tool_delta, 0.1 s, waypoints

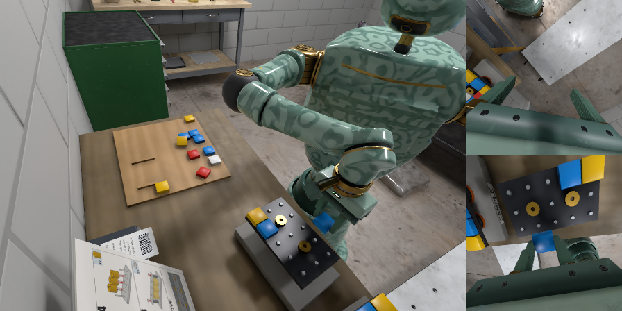R 247 464 318, 0 100 1, -55 -1 84, 37. L 612 368 142, 0 100 0, 92 0 -40, 110. Base. Camera 625, 5 67 74, 100 -7 0

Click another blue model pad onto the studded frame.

R498491514501500500490 L500499500500500500500 B500500500
